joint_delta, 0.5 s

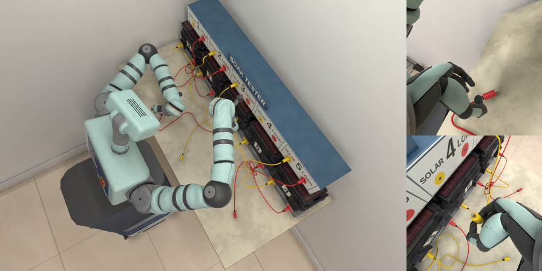R joints 145 62 -96 97 -103 106 -52, 566 -102 258, 34 55 -77, 4 -82 -57, 0, tips 14 35 89, 16 42 91, 6 38 53. L joints 108 57 -83 130 -111 136 15, 348 185 42, 13 17 -98, 81 -59 0, 12, tips 14 -22 90, 14 -57 92, 5 -36 62. Torso joints 110. Base. Camera 207 -456 1265, 20 32 -93, 87 -49 2

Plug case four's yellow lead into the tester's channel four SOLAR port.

R508485506495504509508500t503513492i504487490m500501497 L484513501493500486496499t499501500i500500500m500500500 B500500500
